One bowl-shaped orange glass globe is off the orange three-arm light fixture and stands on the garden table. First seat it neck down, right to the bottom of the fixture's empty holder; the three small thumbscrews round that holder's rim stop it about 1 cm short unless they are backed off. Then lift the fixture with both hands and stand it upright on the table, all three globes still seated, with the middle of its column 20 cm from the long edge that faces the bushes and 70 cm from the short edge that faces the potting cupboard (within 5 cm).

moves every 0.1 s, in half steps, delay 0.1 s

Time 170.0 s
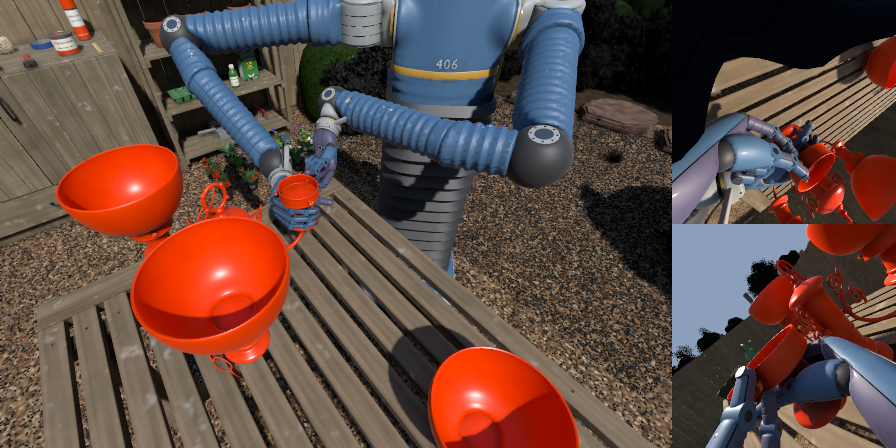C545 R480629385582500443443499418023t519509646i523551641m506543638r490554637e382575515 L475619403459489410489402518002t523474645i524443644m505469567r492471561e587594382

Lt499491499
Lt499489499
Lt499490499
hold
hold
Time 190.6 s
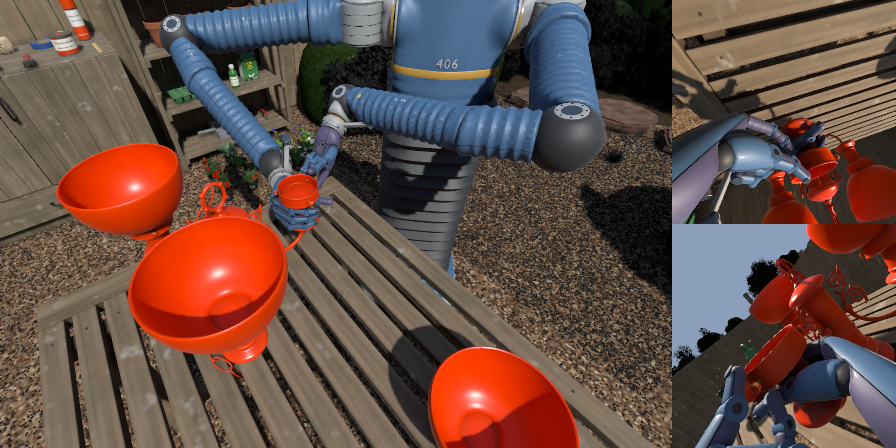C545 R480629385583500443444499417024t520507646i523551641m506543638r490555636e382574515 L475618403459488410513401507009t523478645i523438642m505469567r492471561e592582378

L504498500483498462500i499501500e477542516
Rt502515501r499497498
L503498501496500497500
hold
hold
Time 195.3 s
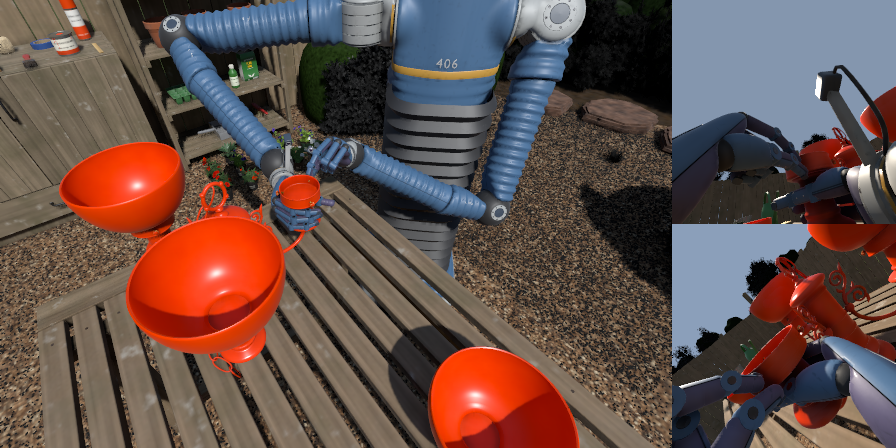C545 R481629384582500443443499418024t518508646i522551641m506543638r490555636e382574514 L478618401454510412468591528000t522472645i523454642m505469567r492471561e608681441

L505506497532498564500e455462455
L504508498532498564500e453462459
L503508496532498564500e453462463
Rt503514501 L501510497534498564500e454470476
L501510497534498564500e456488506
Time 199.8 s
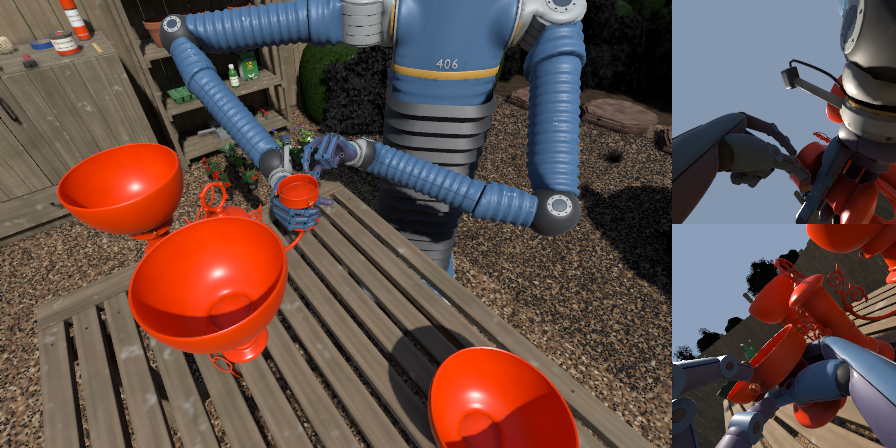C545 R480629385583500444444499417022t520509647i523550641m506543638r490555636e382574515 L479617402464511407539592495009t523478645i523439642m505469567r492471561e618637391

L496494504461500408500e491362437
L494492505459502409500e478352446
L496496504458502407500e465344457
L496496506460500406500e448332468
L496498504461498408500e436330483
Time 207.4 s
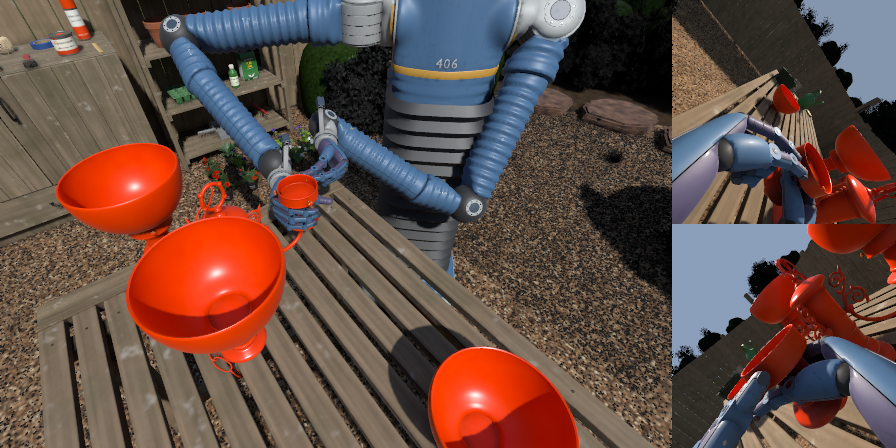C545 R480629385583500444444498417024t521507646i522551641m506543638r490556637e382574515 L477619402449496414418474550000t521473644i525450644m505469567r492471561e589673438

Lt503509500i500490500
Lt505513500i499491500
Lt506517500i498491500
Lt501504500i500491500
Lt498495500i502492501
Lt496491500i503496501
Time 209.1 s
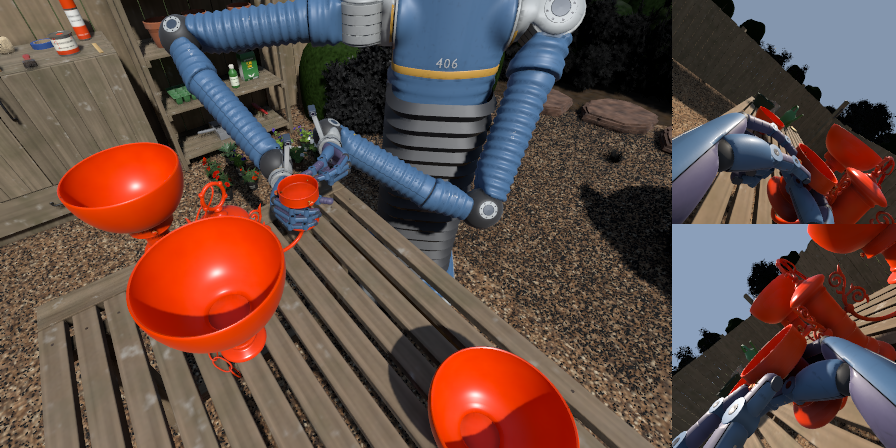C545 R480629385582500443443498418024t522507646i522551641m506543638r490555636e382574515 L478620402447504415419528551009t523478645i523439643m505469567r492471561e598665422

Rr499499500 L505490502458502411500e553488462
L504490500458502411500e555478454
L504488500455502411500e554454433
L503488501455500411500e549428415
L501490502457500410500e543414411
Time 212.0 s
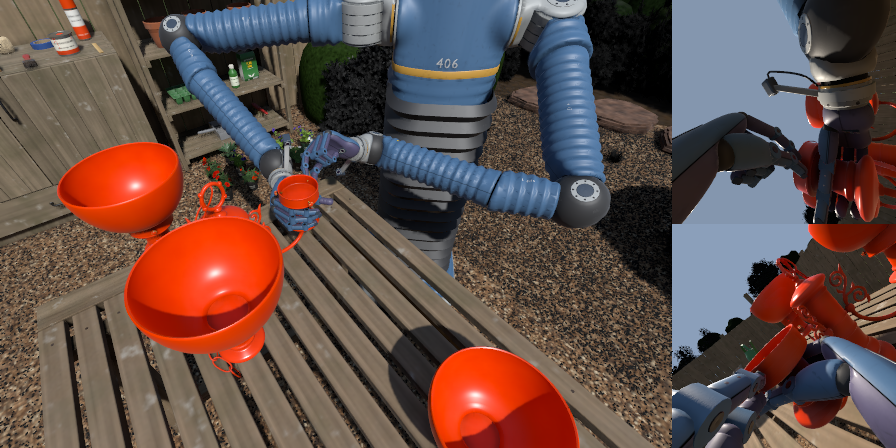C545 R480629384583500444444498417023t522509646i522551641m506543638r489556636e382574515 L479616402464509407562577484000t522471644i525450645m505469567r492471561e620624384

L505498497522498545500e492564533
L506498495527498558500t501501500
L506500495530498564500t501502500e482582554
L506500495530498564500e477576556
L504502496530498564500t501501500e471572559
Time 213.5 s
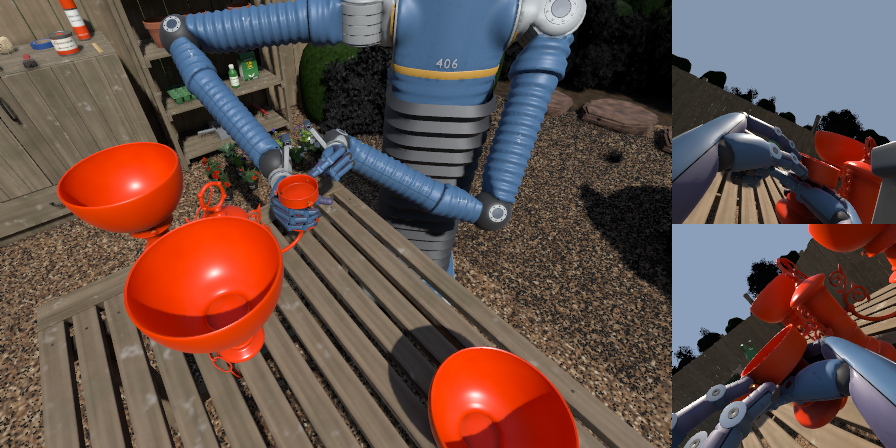C545 R480629385583500443444498418023t522509646i522551641m506543638r489556636e382574515 L479619401447505415424542550000t522473644i525450645m505469567r492471561e600671429

L498504501530498565500t500494500e456514542
L498502501531500563500t502494500i498507498e462508535
L498502501530500561500e465498520
Rt502514501i498486495 L499498503525498550500e471490505
L498498501519498538500e477498512
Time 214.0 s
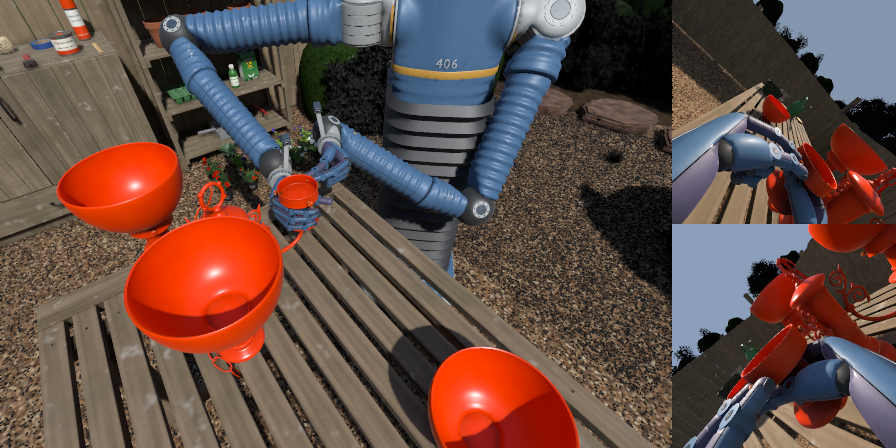C545 R480629385583500444444498417023t522509646i522551641m506543638r489556636e382574515 L478621402447498415417484553000t522473644i525451645m505469567r492471561e592672435

L500496500510500520500t501499500i498507498
L500496500504500507500t502497500
Lt503496500i498507498
Lt504494500
Lt504492499
Lt505504500i501491500
Lt505508500i499491500
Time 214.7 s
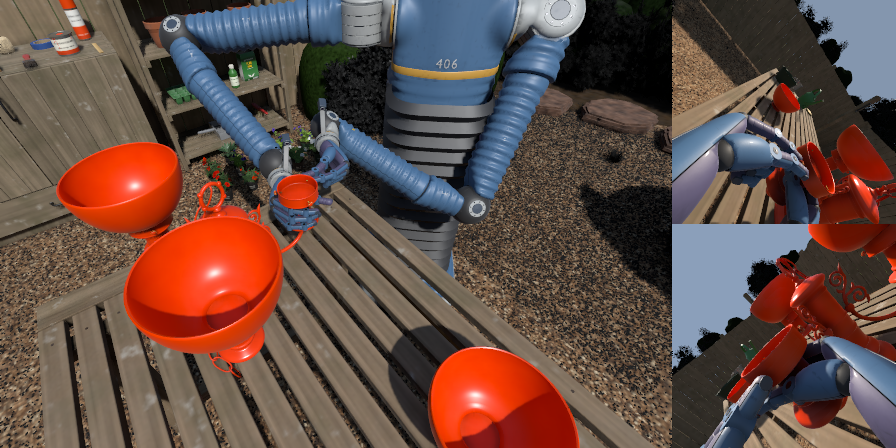C545 R480629385583500444444499417022t521510647i522551641m506543638r489556636e382574515 L478621402448497415418474551000t523473644i525452645m505469567r492471561e590673436

L502494499t504513500i498490500
L503496501t498509500i499488501
Lt496500500i501488502
Lt496495500i504492502
Lt498494500i501501499
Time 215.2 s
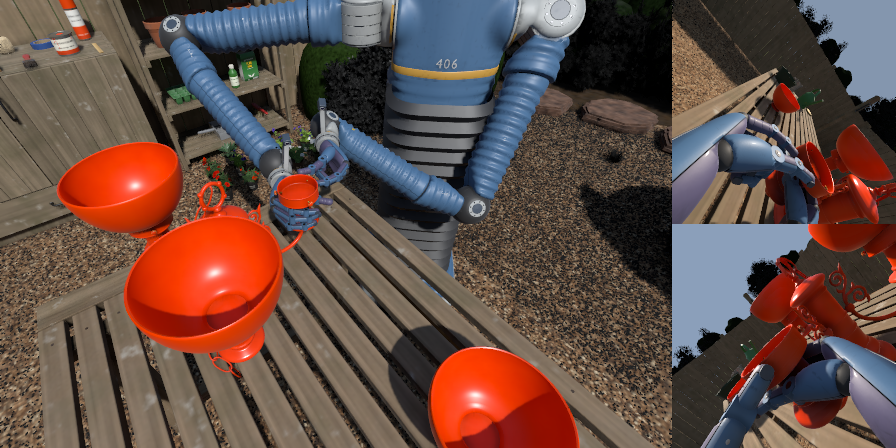C545 R480629385582500443443499418022t521510647i522551641m506543638r489556636e382574515 L478620402447497415418474551015t524483645i524435646m505469567r492471561e590673436

Li499505497
Li497504497
Li498502498
Li499500499
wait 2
L509496513
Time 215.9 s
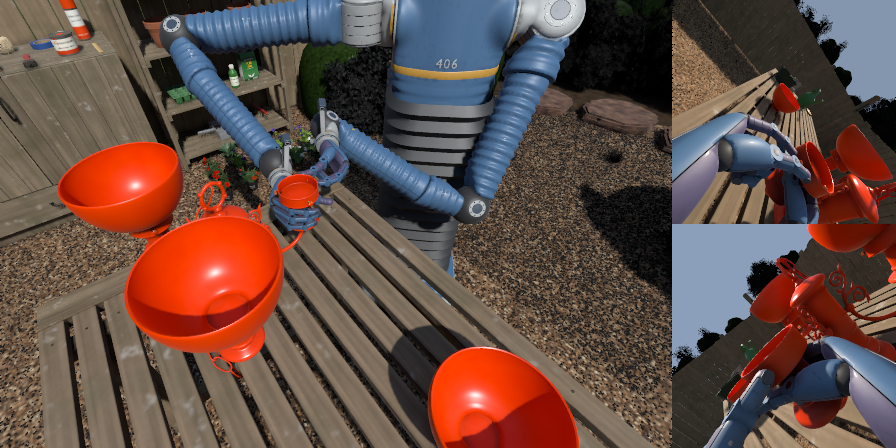C545 R480629385582500443443499418022t521510647i522551641m506543638r489556636e382574515 L478620402447497415418474552009t523478645i523439642m505469567r492471561e590673436

L516496528
L527494536500502496500e513506503
L537492533497506490500e524504490
L549486518496510482500e545498469
L558484500491512473500e561492452
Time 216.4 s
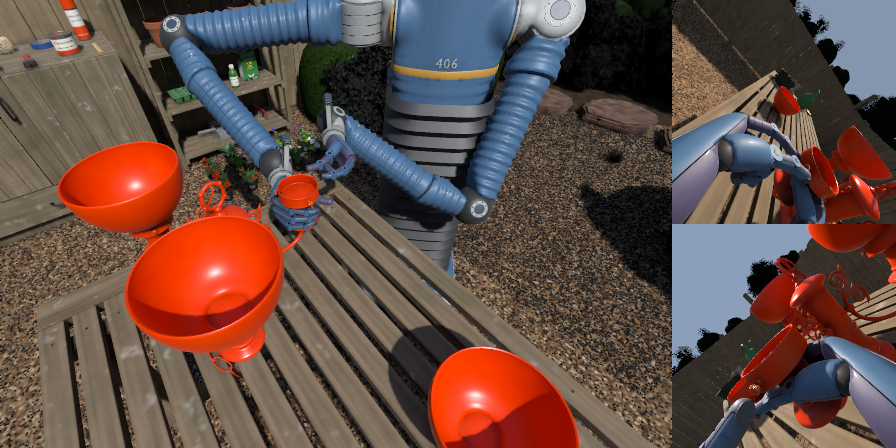C545 R480629385582500443443499418022t521509647i522551641m506543638r489556636e382575515 L483620409445499417419479554009t523478645i523439642m505469567r492471561e597674434

L561476487489514470500e571482440
L562478485490516467500e574494461
L563476487490516467500e576514496
L559480488491516469500e570528519
L538484495493510481500e542520517
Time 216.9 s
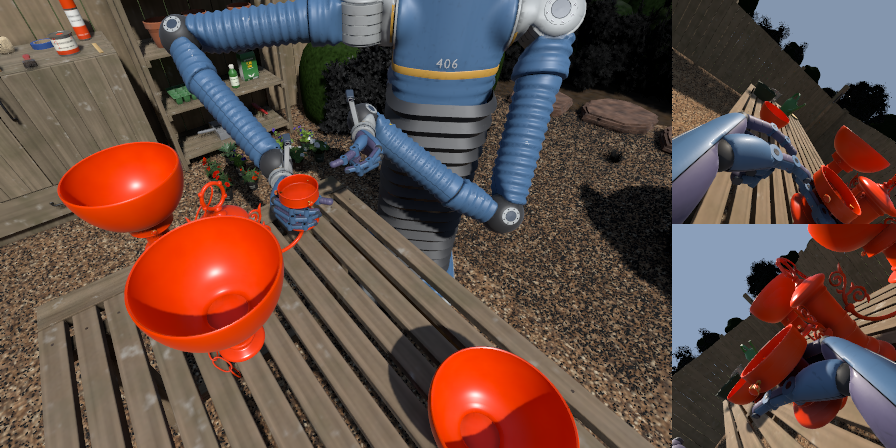C545 R480629385582500443443499418022t521509647i522551641m506543638r489556636e382574515 L499615406435510425425506566009t523478645i523439642m505469567r492471561e616675428

L515494499496504493500
hold
hold
hold
Lt492504500i500497500m500497545r499499544
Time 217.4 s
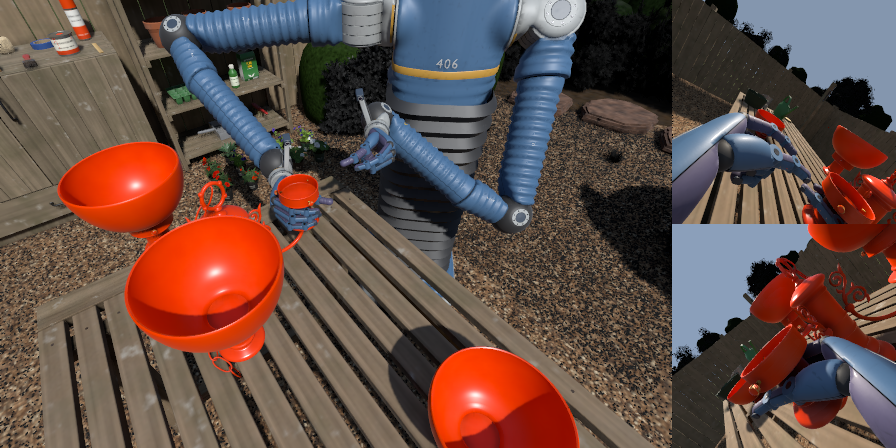C545 R480629385582500443443499418022t521509647i522551641m506543638r489556636e382574515 L501615405433512427428512568009t523478645i523439642m505469567r492471561e619676429

Lt492507500i500493500m500470571r497464575
Lt493510500i500490500m500465563r498460566
Lt497511499i500489500m500464530r499453534
Lt499512499i500489500m501478508r500480506
Lt500512498i500489499m501480504r500483503
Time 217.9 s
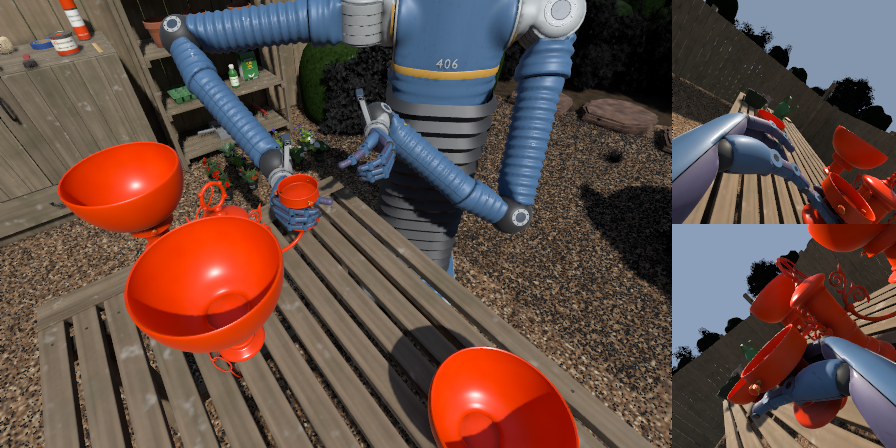C545 R480629385582500443443499418022t521509647i522551641m506543638r489556636e382574515 L501615405433512427428512568043t515490644i523427643m505436639r490431636e619676429

Lt500512498i500489500m501481503r500487501
Ri498486495r499499500 Lt500511498i500489500m500485501r500487501
Lt500511498i500489500m500487500r500487500
Lt500510502i500489500m500488500r500487500
Lt500510500i500489500m500488500r500488499
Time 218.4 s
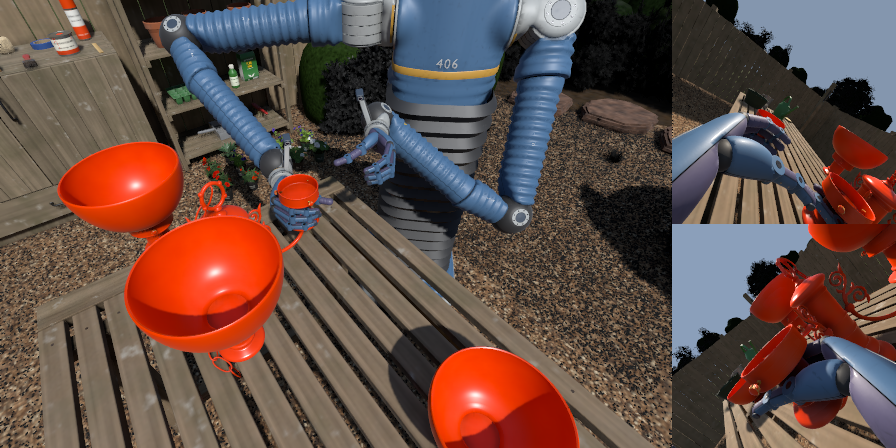C545 R480629385582500443443499418022t521509647i522551641m506543638r489556636e382574515 L501615405433512427428512568082t515507642i523410642m506410642r489410638e619676429

Lt500510500i500501500m500501500r500501499
L519492493497504490500t500495498i500508500m500509500r500508500e518508509
L543486483493510477500t500488500i500511500m500512500r500512500e552510505
L561486465491516469500t500496498i500510500m500510500r500511500e584492476
L565488447490516467500t500499499i500510500m500510500r500511500e603468446
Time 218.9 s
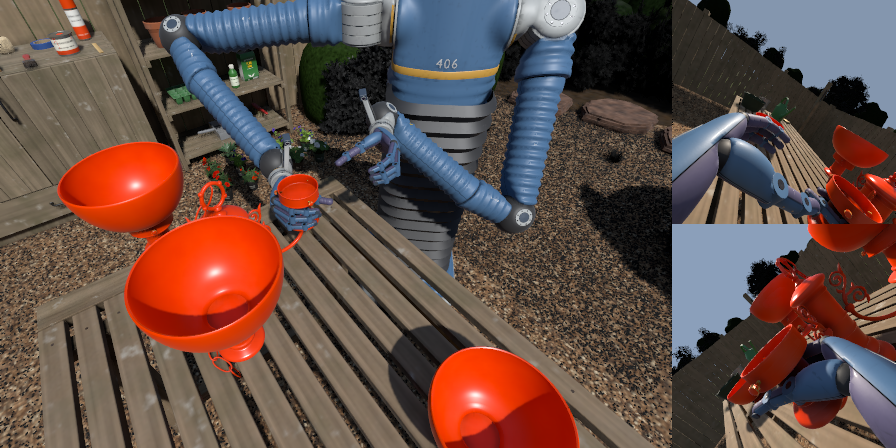C545 R480629385582500443443499418022t522509647i522551641m506543638r489556636e382575515 L507614403431517429433522571077t515505643i523413642m506413642r489413637e629676428

L565492429490516467500t500496498i500511500m500511500r500511500e614450434
L564494421490516467500t501489500i500511500m500510500r500505500e622438435
L564496417490516467500t500491501i500505500m500505500r500505500e626430439
L564496417490516467500t500491501i500504500m500503500r500504500e625424446
L563496415490516467500t500490501e624418454
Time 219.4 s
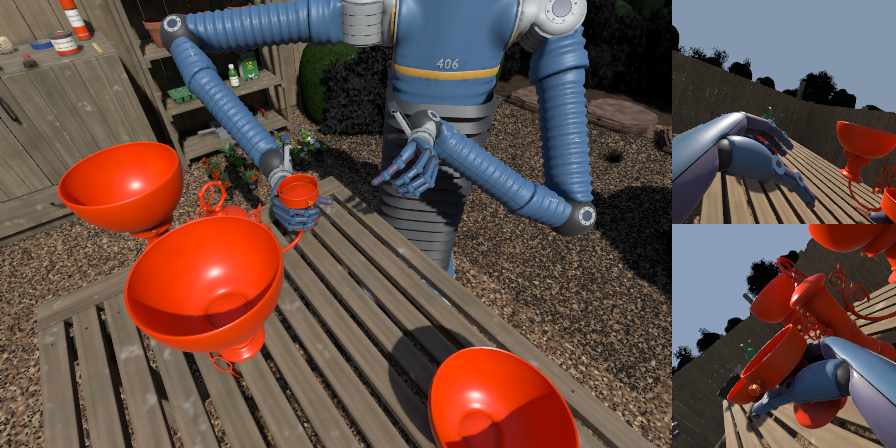C545 R480629385582500443443499418022t522509647i522551641m506543638r489556636e382574515 L523614384429533438454546576058t515500643i523427642m506427642r489425637e661660412

L562496418490518467500t500499500i500502499e622412462
L564496417490516467500t500489502i499508498m500504499e618406468
L564498417492516466500t500498500i499500500m500501500e611404476
L562496418492516466500i500500501e603402482
L562496418490516467500t500500499i501496501m500498500e596402490
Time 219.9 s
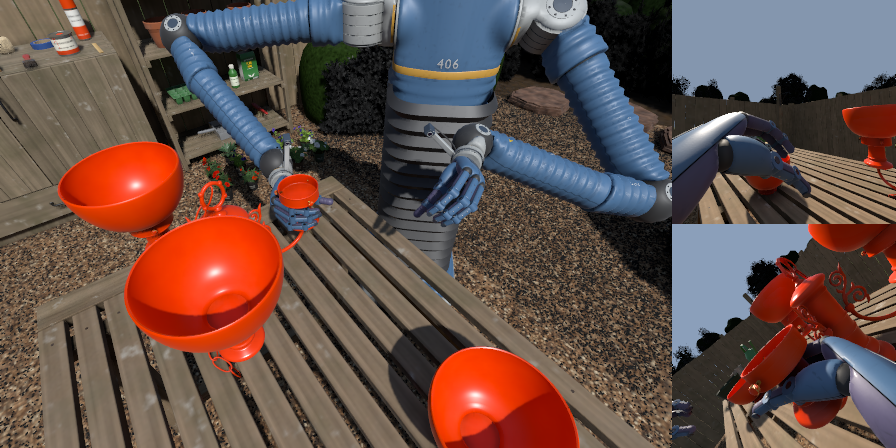C545 R480629385582500443443499418022t522509647i522551641m506543638r489556636e382575515 L537614364433548444479561577042t515489645i522433641m506430642r489428637e686641405

L562496418490516467500t500499500e587404495
L561498416491516469500m500499500e578406499
L561498416493518468500i500499500
L562496418492518466500
L562496418490516467500
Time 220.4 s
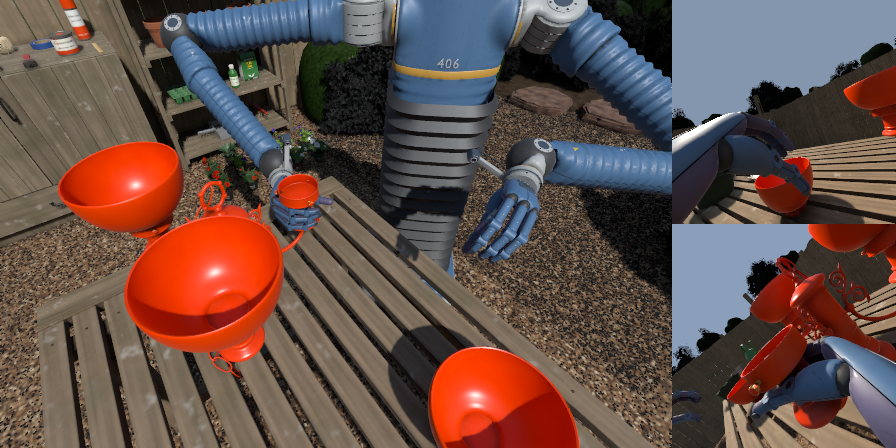C545 R480629385582500443443499418022t522509647i522551641m506543638r489556636e382574515 L555615340442564449514569571046t515489644i523428642m506428642r489428637e711611404

L560496419490516467500e542414499
L558498420490516467500e531414496
L556500420491516469500e521418494
L537520426494512474500
L512542434496508482500
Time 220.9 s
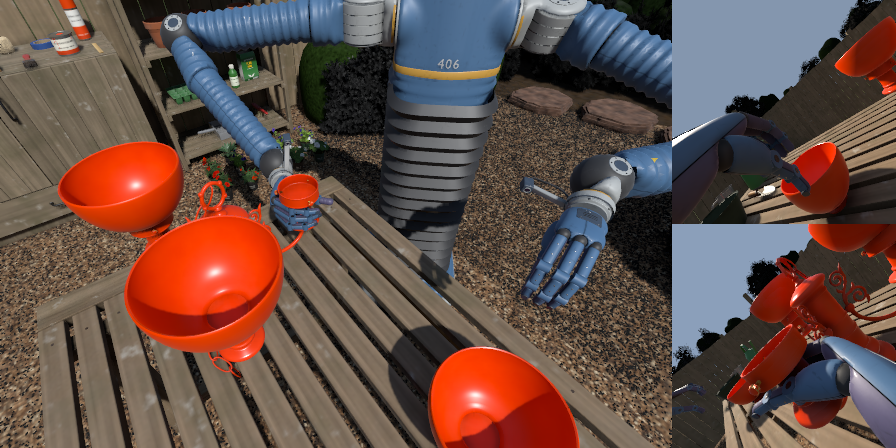C545 R480629385582500443443499418022t522509647i522551641m506543638r489556636e382575516 L570617318456575450543566561046t515489644i523428642m506428642r489428637e719591403

L489556452
L483552466
L487534482
hold
hold
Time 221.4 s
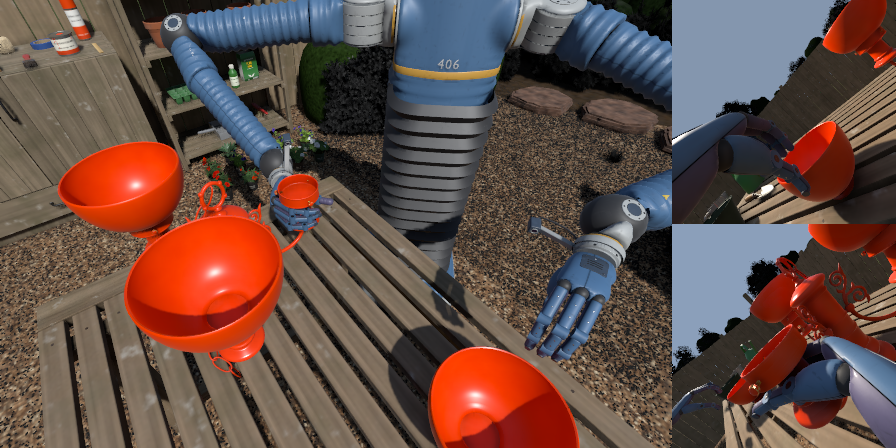C545 R480629385582500443443499418022t522509647i522551641m506543638r489556636e382575516 L568629308459577451549564559046t515489644i523428642m506428642r489428637e713596400

hold
hold
hold
L497508495t500499500i500501500m500501500
L493518490t500498500r500502500e485510492
L489528487t500492501i499505499m500502499
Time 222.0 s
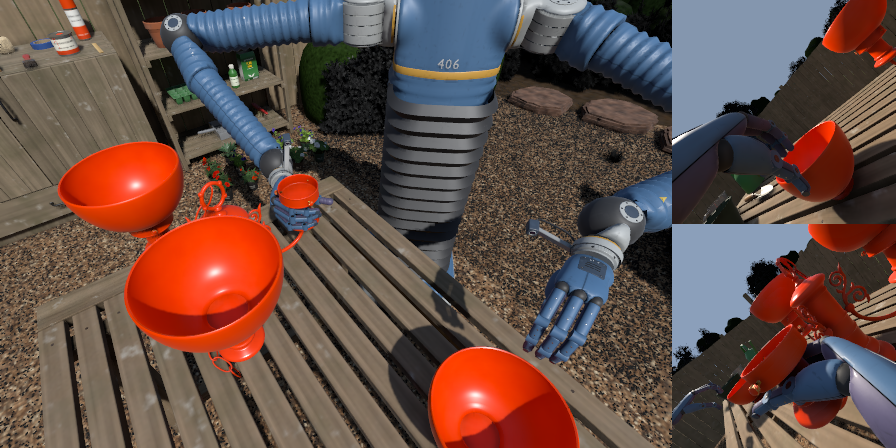C545 R480629385582500443443499418022t522509647i522551641m506543638r489556636e382575516 L567630307459577451548564559045t515489644i523428642m506428642r489428637e712597399

L490532489t500499500i500501500m500501500r500501500
L494536492m500501500
L495530494
L497528495
L498526496
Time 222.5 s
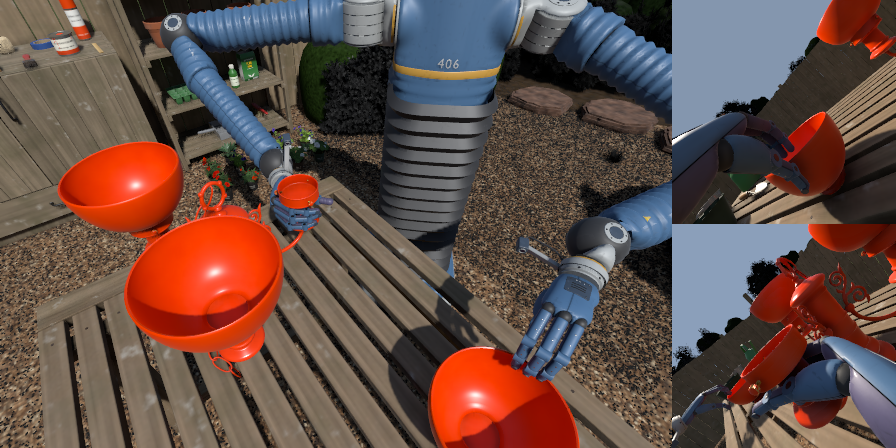C545 R480629385582500443443499418022t522509647i522551641m506543638r489556636e382574516 L565639305459577451548564559042t515487644i523430642m506430642r490429637e708604399

L498522496
L497514499
L500506500
hold
hold
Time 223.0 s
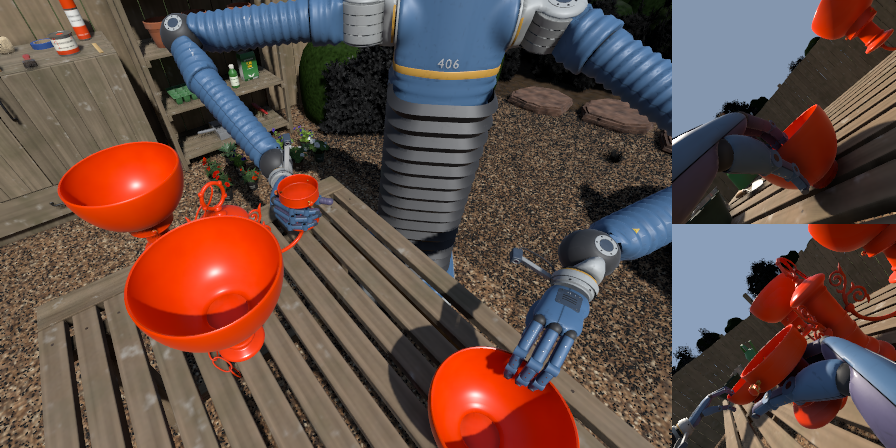C545 R480629385582500443443499418022t522509647i522551641m506543638r489556636e382574516 L564644304459577451548564559042t515487644i523430642m506430642r490429637e707607399

hold
Lt500496500i500503500m500503500r500503500
Lt500495500i500505500m500505500r500505500
Lt500495500i500505500
Lt500495500i500505500m500505500r500505500
Lt500495500i500505500m500505500r500505500
Lt500495500i500505500r500505500
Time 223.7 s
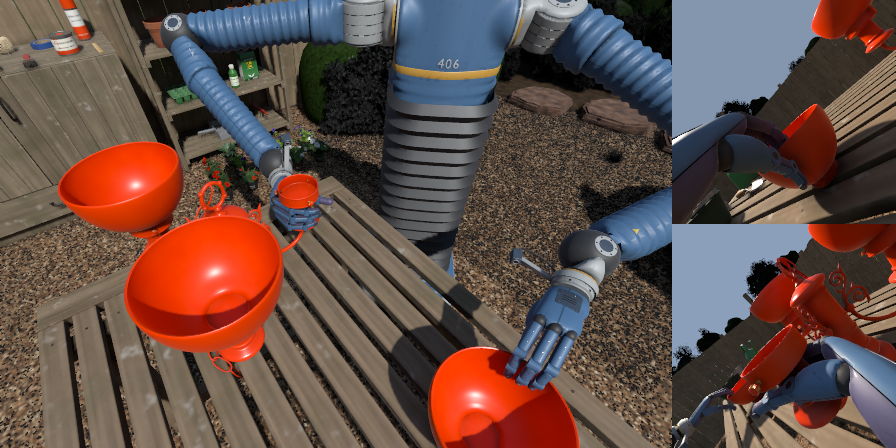C545 R480629385582500443443499418022t522509647i522551641m506543638r489556636e382574516 L564644304459577451548564559029t515480644i523436642m506436642r490435637e707607399

Lt500495500i500505500m500505500r500505500
Lt500495500i500505500m500505500r500505500
Lt500495500i500505500r500505500
Lt500496500i500505500m500505500r500500499
Lt500496499i500505500m500505500r500499500
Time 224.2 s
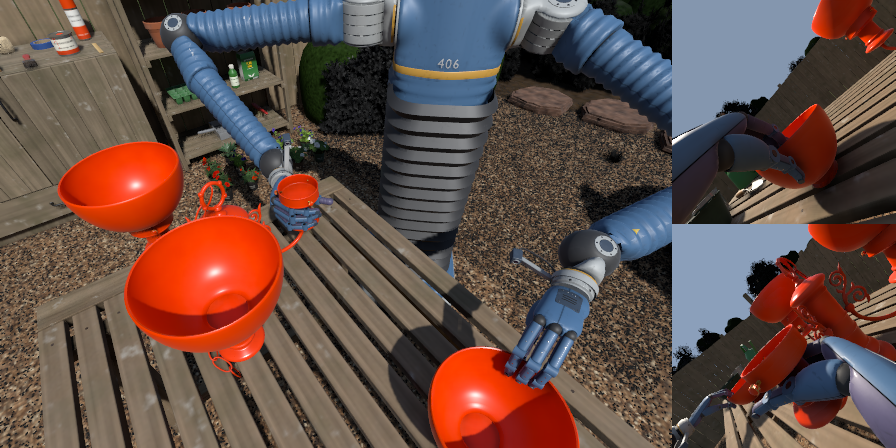C545 R480629385582500443443499418022t522509647i522551641m506543638r489556636e382574516 L564644304459577451548564559014t515472644i523444642m506443642r490442638e707607399

Lt500496499i500505500m500505500
Lt500496499i500505500m500505500
Lt499495499i500503500m500505500
Lt499501500i499500499m500505500
Lt500492500i498506498m500502499r500502499
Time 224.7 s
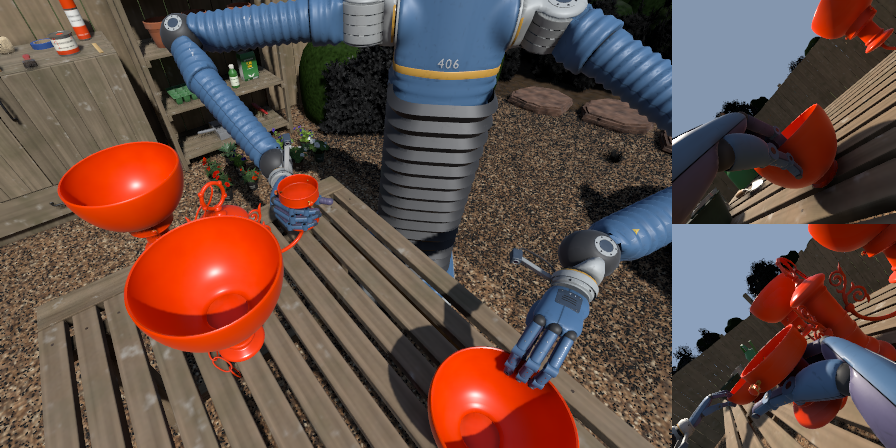C545 R480629385582500443443499418022t522509647i522551641m506543638r489556636e382574516 L564644304459577451548564559003t515468644i523448643m506450643r489440638e707607399

Lt502474496i497515493m500506496r500504498
Lt504455490i496522489m499510494r500506498
Lt505451487i495523487m499511493
Lt505451486i492524487m499513493
Li490522488r500508497
Li493524487
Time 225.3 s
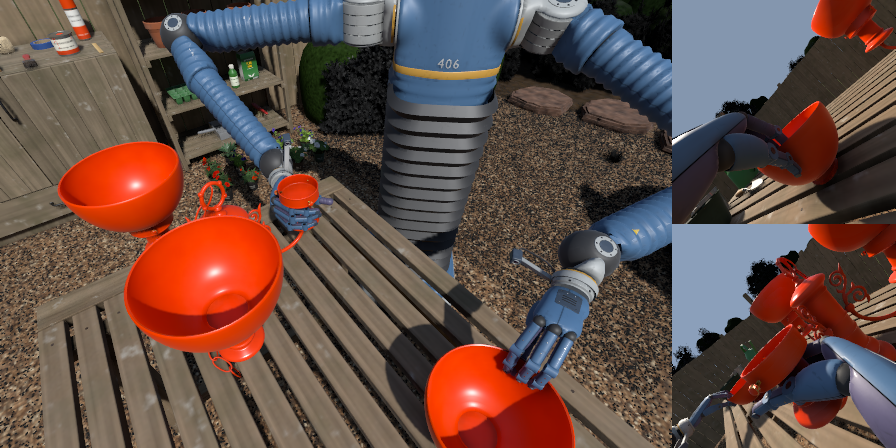C545 R480629385582500443443499418022t522509647i522551641m506543638r489556636e382574516 L564644304459577451549564560000t515464644i525451642m506450642r489440638e707606399

hold
hold
hold
L503492501498500501500
hold
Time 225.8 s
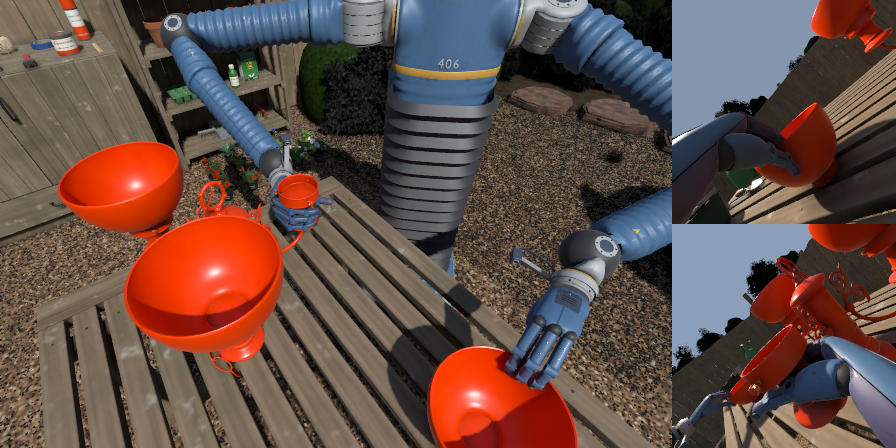C545 R480629385582500443443499418022t522509647i522551641m506543638r489556636e382574516 L564644304459577451549564560000t514464643i523450642m506450642r489441638e707606399

hold
L501494502
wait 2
L503480501t507453487
L501462502e501478493
L499440507
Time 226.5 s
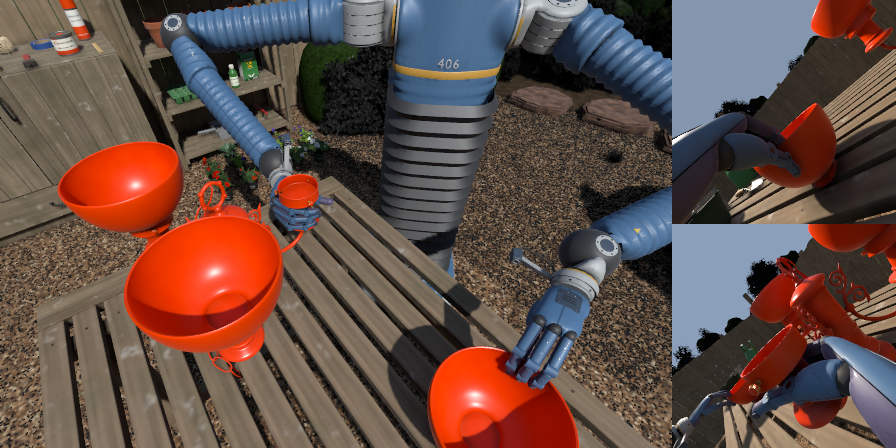C545 R480629385582500443443499418022t522509647i522551641m506543638r489556636e382574516 L564642304460577451549563560000t514464643i522450642m506451642r489441638e707603398

L494428514498502501500
L481422534499502498500
L470422551498502496500
L457424566500504496500e487452479
L453426575499506494500e482450478
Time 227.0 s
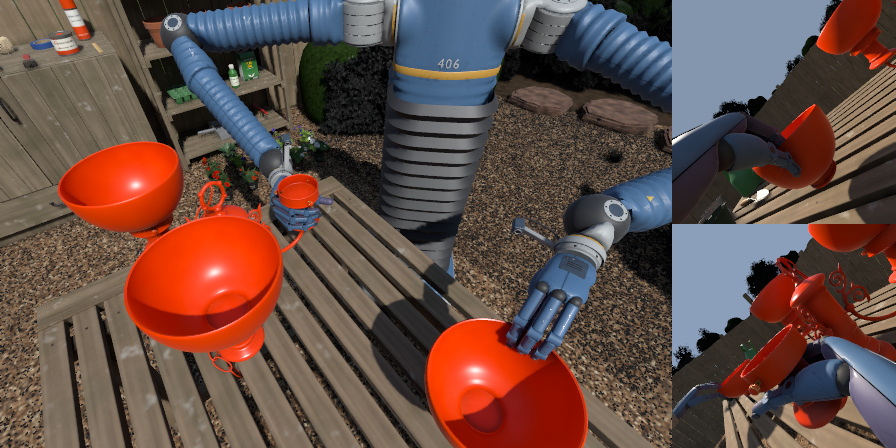C545 R480629385582500443443499418022t522509647i522551641m506543638r489556636e382574516 L559625312461578452551562559000t514464643i522450642m506451642r489442637e707591394

L448426580499506494500e477450476
L448426580501506493500
L450426579501506493500
L450426579500504496500
L448426580500504496500t508452487m499513492e457454472
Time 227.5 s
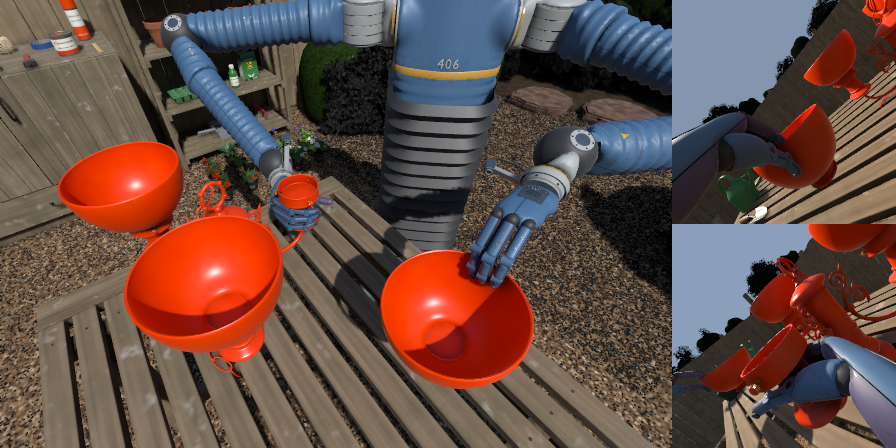C545 R480629385582500443443499418022t522509647i522551641m506543638r489556636e382574516 L545607332465582455559557557000t514464643i522450642m506451642r489442637e699577388

L449426581501506493500e453446472
L449426581501506493500e451444473
L448424580500504496500e445442474
L448428580499504494500
L450426579499506494500
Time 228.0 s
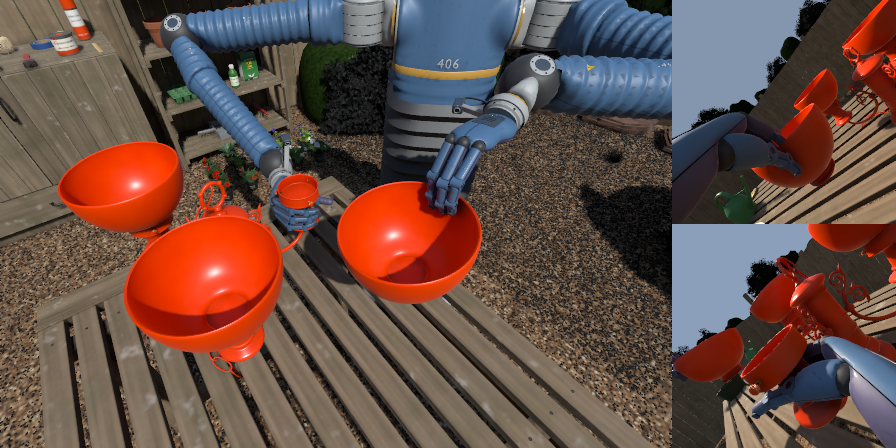C545 R480629385582500443443499418022t522509647i522551641m506543638r489556636e382574516 L532591350468585458564552556000t515464644i522450643m504451642r489442637e689565382

L448432580501506493500
Ri498487495r499500500 L445436579501506493500e425442479
L436448579501506493500e412442481
L429460578501506493500e400448483
L422474577500506491500e391460483
